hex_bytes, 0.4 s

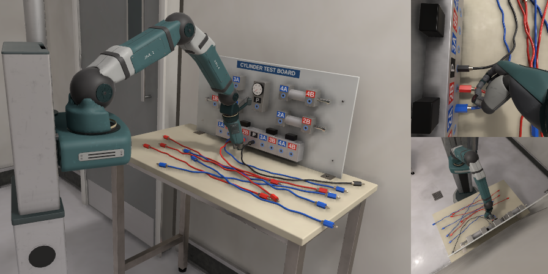R 155 506 1503, 7 66 75, 22 72 -66, 0, tips 18 37 107, 19 52 108, 7 44 64. Base. Camera 1396, 2 31 95, 100 -5 0

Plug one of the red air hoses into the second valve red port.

86D7D284C800800800FFF800800800800800800800800800800800800
